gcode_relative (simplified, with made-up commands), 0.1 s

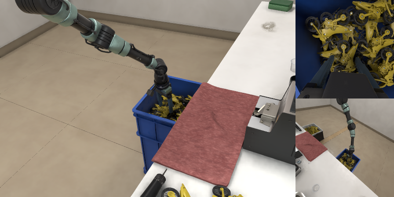R 447 184 415, 7 4 -100, 44 -90 0, 62. Camera 169 -836 1314, 15 77 -62, 96 -26 -9

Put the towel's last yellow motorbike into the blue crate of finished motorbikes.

G91 G1 X0.0 Y0.1 Z13.0
